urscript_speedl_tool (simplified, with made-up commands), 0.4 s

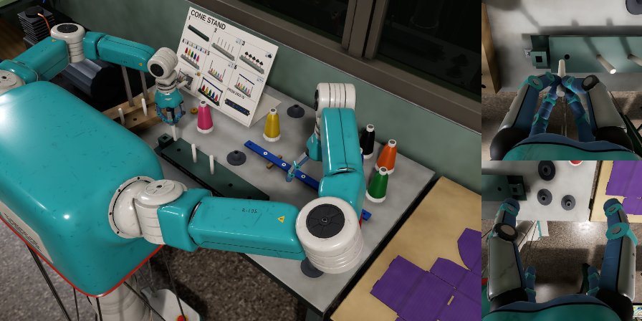R 173 775 691, -1 100 -1, 8 -1 -100, 126, tips 0 -73 123, 72 0 123, 0 72 123, -72 0 123. L -226 963 1098, 1 100 0, 100 -1 5, 5, tips 0 9 122, 10 0 122, 0 -9 123, -9 0 122. Base. Camera 1116, -1 72 69, 100 1 0

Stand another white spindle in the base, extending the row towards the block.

right: speedl(in_tool([0.000, 0.000, 0.000, 0.00, 0.00, 0.00]), a=5)
right: rq_move(0)
right: set_thumb([0.000, 0.000, 0.000])
right: set_index([0.000, 0.000, 0.000])
right: set_middle([0.000, 0.000, 0.000])
right: set_ring([0.000, 0.000, 0.000])
left: speedl(in_tool([-0.017, 0.019, 0.027, 0.01, 0.00, 0.00]), a=5)
left: rq_move(255)
left: set_thumb([0.000, 0.000, 0.000])
left: set_index([0.000, 0.000, 0.000])
left: set_middle([0.000, 0.000, 0.000])
left: set_ring([0.000, 0.000, 0.000])
set_base([0.000, 0.000, 0.000])
